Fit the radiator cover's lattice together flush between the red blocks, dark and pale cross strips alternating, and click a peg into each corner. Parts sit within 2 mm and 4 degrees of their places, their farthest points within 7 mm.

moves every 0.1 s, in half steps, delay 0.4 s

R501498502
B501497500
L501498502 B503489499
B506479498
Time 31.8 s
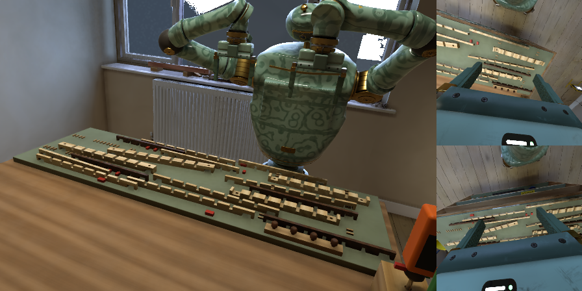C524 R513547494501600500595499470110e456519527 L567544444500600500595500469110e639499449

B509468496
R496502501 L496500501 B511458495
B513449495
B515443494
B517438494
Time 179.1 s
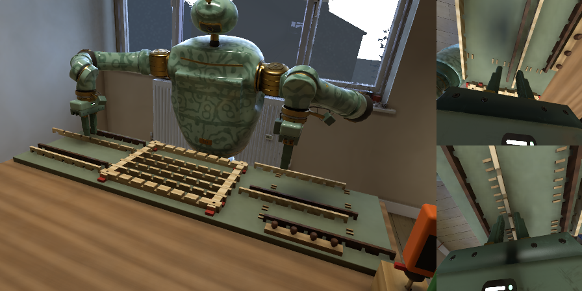C524 R388604493499600500465500406022e363547561 L550585421500600500463500407031e608551460

R500514500
hold
hold
R500498502500500500478
hold
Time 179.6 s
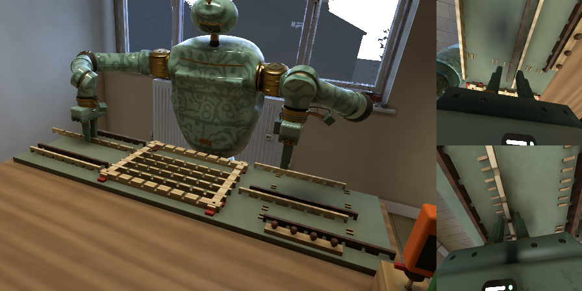C524 R388610493499600500465500406022e363549560 L550585421500600500463500407031e608551460

hold
hold
R500496500
R500484500
R504468499
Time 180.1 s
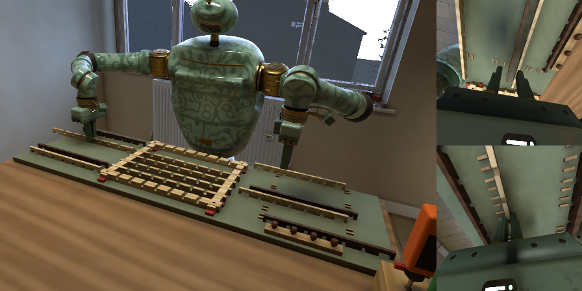C524 R388610493499600500465500406007e363549560 L550585421500600500463500407031e608551460

R518458498
R537454491
R567466481
R593482475
R604494472
R606496469
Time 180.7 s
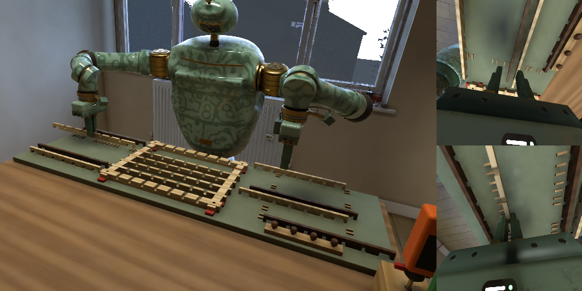C524 R390604492499600500464500407007e363548559 L550585421500600500463500407031e608551460

R606498471
R606498471
R606498471
R608500469
R608500469
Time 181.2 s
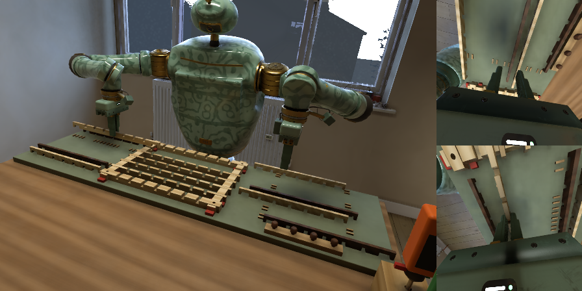C524 R415600484499600500464500407007e366549540 L550585421500600500463500407031e608551460

R606498471
R606498471
R606498469
R606500469
R604500470
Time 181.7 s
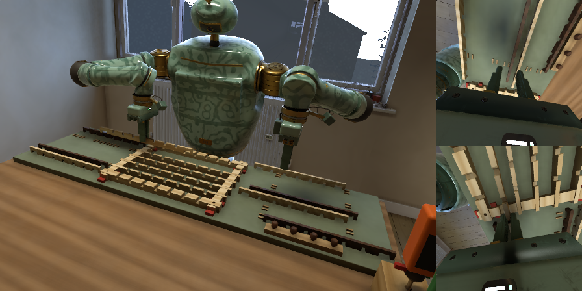C524 R443600476500600500464500407007e379552513 L550585421500600500463500407031e608551460

R600504471e589512451
R590510473
R562518483
R532524490
R511516495
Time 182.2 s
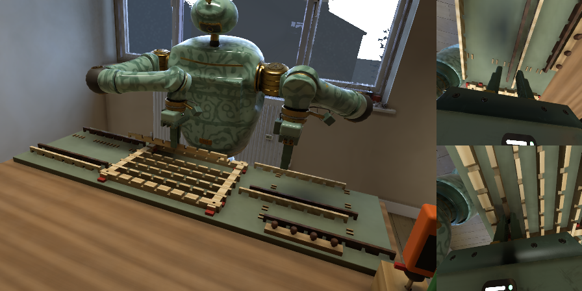C524 R471600468500600500464500407007e402553493 L550585421500600500463500407031e608551460

hold
R500500500
hold
hold
R500498502
